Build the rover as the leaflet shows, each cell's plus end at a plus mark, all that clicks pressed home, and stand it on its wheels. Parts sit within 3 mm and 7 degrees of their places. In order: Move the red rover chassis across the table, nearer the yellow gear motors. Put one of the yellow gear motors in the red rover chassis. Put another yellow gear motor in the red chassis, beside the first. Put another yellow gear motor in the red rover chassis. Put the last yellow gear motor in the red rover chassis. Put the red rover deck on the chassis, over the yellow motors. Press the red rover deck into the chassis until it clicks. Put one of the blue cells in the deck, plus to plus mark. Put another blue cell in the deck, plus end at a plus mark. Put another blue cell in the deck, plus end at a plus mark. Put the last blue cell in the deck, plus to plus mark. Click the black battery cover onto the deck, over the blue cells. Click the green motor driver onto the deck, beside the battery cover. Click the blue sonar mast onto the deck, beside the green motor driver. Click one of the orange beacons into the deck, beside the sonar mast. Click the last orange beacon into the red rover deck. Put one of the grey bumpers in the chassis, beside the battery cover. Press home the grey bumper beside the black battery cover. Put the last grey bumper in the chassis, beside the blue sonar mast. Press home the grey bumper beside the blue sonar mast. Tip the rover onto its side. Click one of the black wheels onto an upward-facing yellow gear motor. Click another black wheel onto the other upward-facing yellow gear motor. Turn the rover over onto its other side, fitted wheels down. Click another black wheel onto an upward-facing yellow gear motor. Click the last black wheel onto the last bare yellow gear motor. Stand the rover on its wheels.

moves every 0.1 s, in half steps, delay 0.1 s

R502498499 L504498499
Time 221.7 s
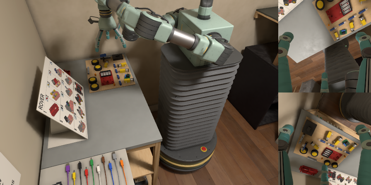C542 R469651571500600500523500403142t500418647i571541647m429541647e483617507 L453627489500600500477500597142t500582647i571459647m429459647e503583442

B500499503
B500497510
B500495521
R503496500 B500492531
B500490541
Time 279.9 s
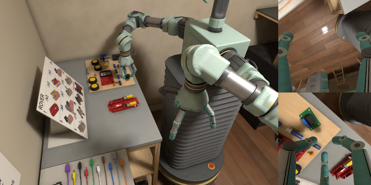C542 R470691511501600500538500408040t500472646i524514647m476514646e491627578 L531630358500600500472500596142t500582647i571459647m429459647e589597326

R475502648500502500500e589478591
R473500649
R473502649
R474502643
R477504627500502503500
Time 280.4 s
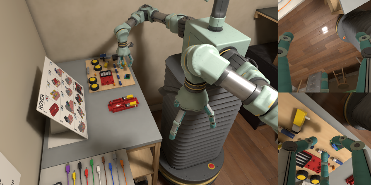C542 R465692540501600500538500407040t500472646i524514647m476514646e509624594 L531630358500600500472500596142t500582647i571459647m429459647e589597326

R482506603
R490504569
hold
hold
hold
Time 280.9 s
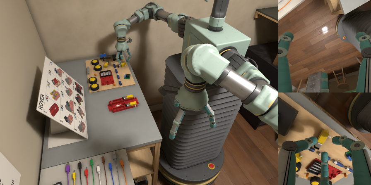C542 R462693553500600500537500407040t500472646i524514647m476514646e516623598 L531630358500600500472500596142t500582647i571459647m429459647e589597326

hold
hold
hold
hold
R503498498
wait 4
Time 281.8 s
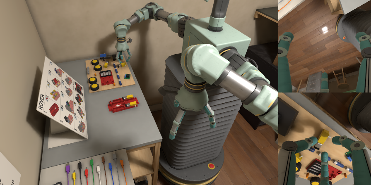C542 R462693553500600500537500407040t500472646i524514647m476514646e516623598 L531630358500600500472500596142t500582647i571459647m429459647e589597326

R502518499
R502536499500498500500
R502548499
R500542500
R501528502
hold
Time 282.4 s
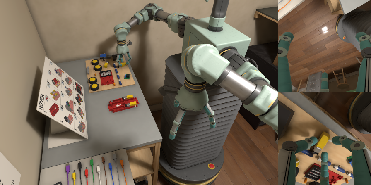C542 R462700553500600500538500407040t500472646i524514647m476514646e515625598 L531630358500600500472500596142t500582647i571459647m429459647e589597326

R503504500
Rt500504500i496498500m503498500
Rt500510500i491495500m509495500
Rt500503499i495497498m504498499
Rt500502500i498499500m502499500
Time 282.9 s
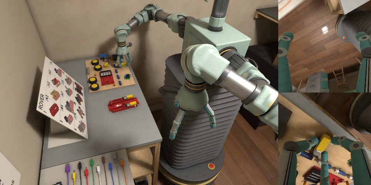C542 R462702553500600500538500407029t500478647i519511647m480512647e515625598 L531630358500600500472500596142t500582647i571459647m429459647e589597326

Ri499499500
Rt500505499i495497499m505497499
Rt500508497i491494496m509494496
Rt500510496i489493494m510494495
Ri491493495m507495497
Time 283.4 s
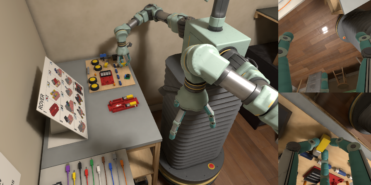C542 R462702553500600500538500407022t500479646i516511646m485509645e515625598 L531630358500600500472500596142t500582647i571459647m429459647e589597326

Rt500510496i493492496m503496499
Ri494491497
Ri495491497m501496499
hold
hold
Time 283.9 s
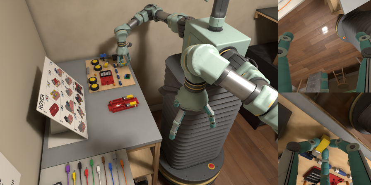C542 R462702553500600500538500407020t500479646i514511646m487509644e515625598 L531630358500600500472500596142t500582647i571459647m429459647e589597326

R502480499t500514494i490487493m506493496
R502460496500496500500t500516492i488485491m509491494
R499444481500482500500t500517492i487485491
R498440460500460500500t500518492i488485491m507491495
R494452423500428500500t500517493m506491496
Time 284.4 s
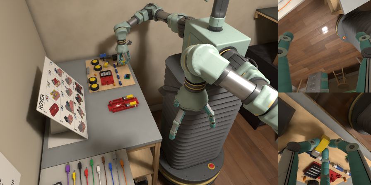C542 R462695551500600500545500411018t500479646i513510645m489508644e514624597 L531630358500600500472500596142t500582647i571459647m429459647e589597326

R492468393500398500500e426490452
R489480370500378500500t500517492i490484491m505491496e411496433
R488486362500368500500e403490422
R488488359500364500500
R491490359500364500500
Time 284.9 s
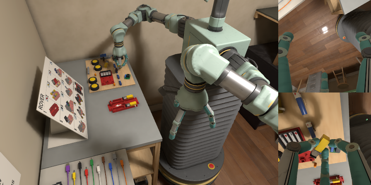C542 R459691527500600500595499468018t500479647i513509645m489508644e498623585 L531630358500600500472500596142t500582647i571459647m429459647e589597326

R491490359500364500500i490484491m504492496
R491490359498364501500t500518491m503492497
R490490358498362501500
R488490359498362501500i491483491m502492497
R488490359498362501500
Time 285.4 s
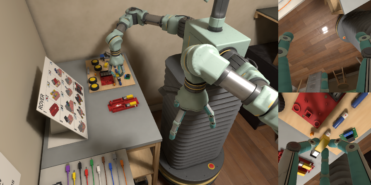C542 R457690502500600500587500549018t500479647i513509645m489508644e484620569 L531630358500600500472500596142t500582647i571459647m429459647e589597326

R488490359498364501500
R488490359498364501500
R490490362498366501500m501491498
R490502372498370501500
R493516390498382501500
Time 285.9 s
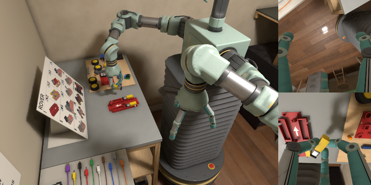C542 R454688472501600500504500600018t500478647i513509645m488507644e471615539 L531630357500600500472500596142t500582647i571459647m429459647e589597326

R495540420498416501500
R497554451
R499548478500480500500
Rt501519491i491484492m500491498
R502510499
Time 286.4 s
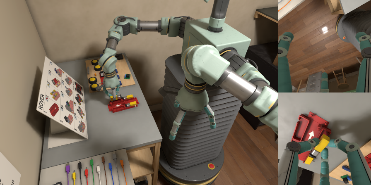C542 R453697461501600500467500595018t500478647i513509645m488507644e469619527 L531630357500600500472500596142t500582647i571459647m429459647e589597326

R503502500498500501500
hold
hold
R497504502497494495500
R493510505496488491500
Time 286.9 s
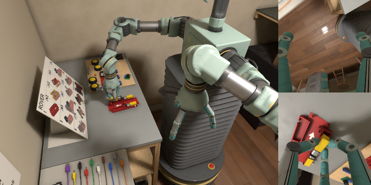C542 R453697460500600500467500594018t500478647i513509645m488507645e469619527 L532630357500600500472500596142t500582647i571459647m429459647e589597326

R493510505
R495506503
R500508503t501520490
R501512502
R502512503
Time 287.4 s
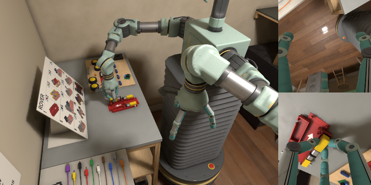C542 R452700461504600498462503593018t500478647i513509645m488507645e469622527 L531630357500600500472500596142t500582647i571459647m429459647e589597326

hold
hold
hold
hold
R501504502t501529483i484480486m508486493
R501508502t501524487i484487489m508489494
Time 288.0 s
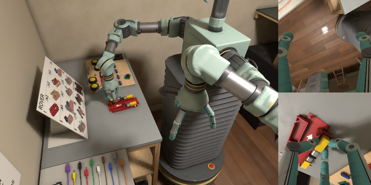C542 R452701461505600498462503593018t500479647i513509645m489507644e469622527 L531630357500600500472500596142t500582647i571459647m429459647e589597326

Rt500508497i495494497m502496499
Rt500498500i502500500m499500500
R502502503t500497500i503500500m497500500
Rt500497500i505501500m495501500
Rt500496500i506502501m495502501
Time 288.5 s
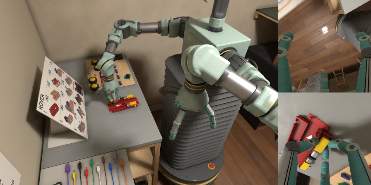C542 R452702461504600498462503593020t500476647i513509644m488509644e469623527 L532630357500600500472500596142t500582647i571459647m429459647e589597326

Rm496501501
Rt500499500i507503502
Rt500501500i507503503m498501500
Ri507503503m498501500
Ri507503503
Ri508503503
Ri508503504m501500500
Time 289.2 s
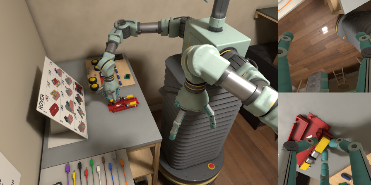C542 R452702461504600498462503593027t500474647i516511644m483510644e469623527 L532630357500600500472500596142t500582647i571459647m429459647e589597326

Ri509503504m501500500
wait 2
Ri509504503
R500502503500500497500t500499500i512505504m496502501
R500500500506504491500i513506504m495502501
R500498500510508483500i514506504m495502502
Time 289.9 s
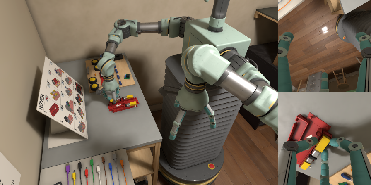C542 R452702461505600498462503593030t500473647i519511645m482511645e469623527 L532630357500600500472500596142t500582647i571459647m429459647e589597326

R499496498515510477500i515507504m496502501
R499498498516510474500i514507504
R500498500512508479500i513507504
hold
Rt500505500i497499502m505497500
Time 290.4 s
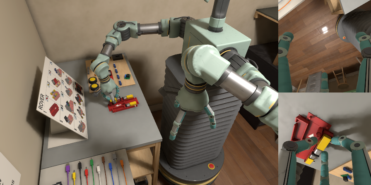C542 R452700460519598507468500595038t500473647i524513646m477513646e469622518 L532630357500600500472500596142t500582647i571459647m429459647e589597326

Ri492496501m508495501
Rt500505500i494498500m503498500
Rt500505500i495498500m504497500
R504502502t500503499i499499500m503498499
Rt500505498i496496498m507495497
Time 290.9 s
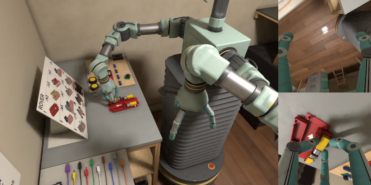C542 R452701460520598507469500595025t500478647i517510646m483511647e469622518 L531630357500600500472500596142t500582647i571459647m429459647e589597326

Rt500508496i492494496m511493494
Rt500509496i492494496m509493495
Rt500510496i492493496
Rm503494498
Rm503493498
Ri493492496
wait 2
R502490503t500514494i489489493m508490495
R504482502500500503500t500516492i486487491m510488493
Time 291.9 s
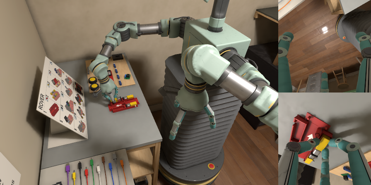C542 R452701460520598507469500595020t500479646i515509645m488509645e469622518 L531630357500600500472500596142t500582647i571459647m429459647e589597326

R505478504495500513500t500515494i489488493m507490495
R505478504490500524500t500512495i493490495m502492497
R506482505488498531500m501492498
R507484503488498531500t500514494
R505488504492498523500i494490496
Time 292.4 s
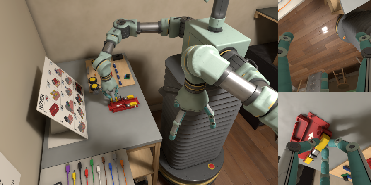C542 R453698461508600503468500595018t500478647i514509645m489508645e469619525 L531630357500600500472500596142t500582647i571459647m429459647e589597326

R504492502495500513500
hold
Rt500515493i495489495m501493498
hold
hold
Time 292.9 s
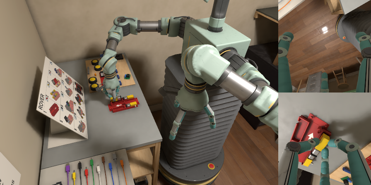C542 R453697460500600500468500595018t500478647i514509645m489508645e469619527 L531630357500600500472500596142t500582647i571459647m429459647e589597326

Rt500514493m500492498
hold
R501498504
hold
hold
R501502504496496498500
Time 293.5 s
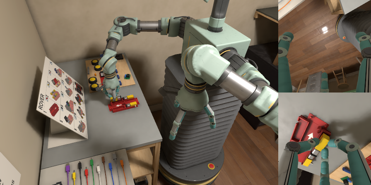C542 R453697461500600500468500595019t500478646i514509645m488507645e469619527 L531630357500600500472500596142t500582647i571459647m429459647e589597326

R499504506494494495500
R499504506
R501504504
R502508503
R504512502
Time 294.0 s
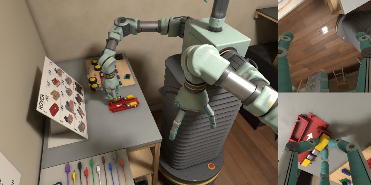C542 R452698461502600498466503594019t500478646i514509645m488507645e470620528 L531630357500600500472500596142t500582647i571459647m429459647e589597326

R502510503
R501506502
hold
hold
hold
R502502503t501519491i493488494m502491497
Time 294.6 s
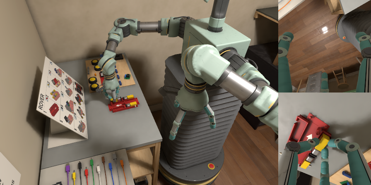C542 R452700461502600497466503594019t500478646i514509645m488507645e470621528 L531630357500600500472500596142t500582647i571459647m429459647e589597326

R502506503t500517492i491489494m506493496
R502506503t500506498i497496498m502497499
Rt500499500i501500500m499500500
Rt500497500i502501500m497501500
Rt500497500i503501500m496501500
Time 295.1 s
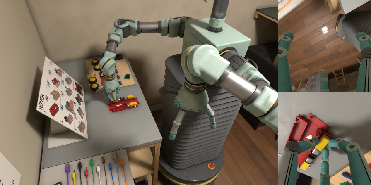C542 R453701461503600497466503594022t500476647i515510645m488508645e470622528 L531630357500600500472500596142t500582647i571459647m429459647e589597326

Rt500497499i504502500m496502500
Rt500498500
R501498502t500501500i504502501m494503501
Rt500501500i504502501m494503501
Rm495502501
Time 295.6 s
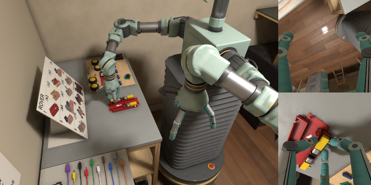C542 R453701461502600497466503594030t500474647i519512646m482511645e470622528 L531630357500600500472500596142t500582647i571459647m429459647e589597326

Rm497501501
Ri502500500
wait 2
R502474503
R500452507500502500500t500498500i502501500m497501500
R496432522500510500500
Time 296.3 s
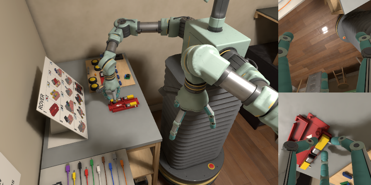C542 R453700461503600497466503594035t500474646i523513646m478513646e470622528 L531630357500600500472500596142t500582647i571459647m429459647e589597326

R493430542500524500500m498501500
R482450579502548499500
R474472612502568499500
R470492637503584498500
R468500648502590499500
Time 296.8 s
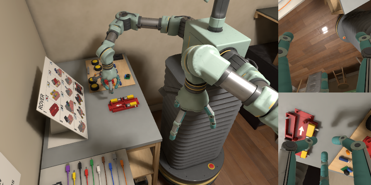C542 R449690476502600498497503600039t500472646i524514646m476514647e472616542 L531630357500600500472500596142t500582647i571459647m429459647e589597326

R469502650502592499500
R468502652504594499500
R470502651504594499500
R467504651504594499500
R467504651503594500500
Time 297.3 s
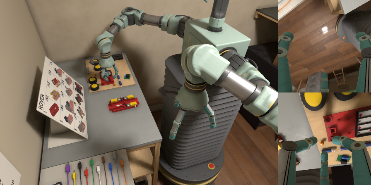C542 R442691506501600498557501582040t500472646i524514646m476514647e481618564 L531630357500600500472500596142t500582647i571459647m429459647e589597326

R467504651503594500500
R467502651503594500500
R467502651503592500500
R467502651503592500500
R469504647503590500500
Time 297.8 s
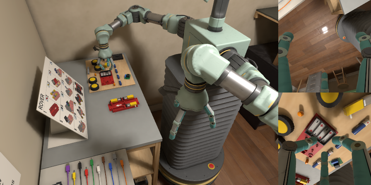C542 R435692535501600499595500531040t500472646i524514646m476514647e491620578 L531630358500600500472500596142t500582647i571459647m429459647e589597326

R475506631501582502500
R479508605501566502500
R487506568501544502500
R494502536
hold
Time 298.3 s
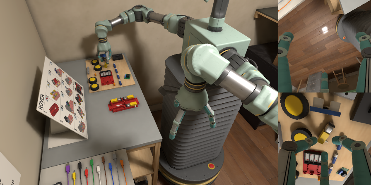C542 R431694555500600499599500489040t500472646i524514646m476514647e495622583 L531630358500600500472500596142t500582647i571459647m429459647e589597326

hold
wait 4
R503496498
R502496496
hold
hold
